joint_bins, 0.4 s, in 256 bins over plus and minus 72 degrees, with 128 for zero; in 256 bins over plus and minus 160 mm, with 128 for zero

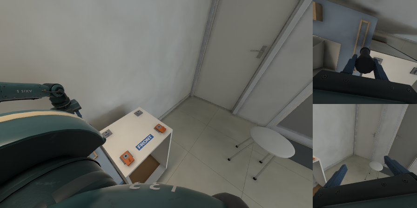R joints -32 8 81 138 110 -73 113, 245 -425 1067, 96 24 -12, 26 -89 38, 110. L joints 54 115 -88 92 -74 59 56, 187 653 879, 1 0 -100, 99 -12 1, 45. Torso joints 395. Base. Head 33 39. Camera 101 47 1334, 65 42 -63, 54 -84 0

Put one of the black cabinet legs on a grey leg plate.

128 128 128 128 128 128 128 255 124 108 145 127 116 138 135 82 128 128 128 128 128 128
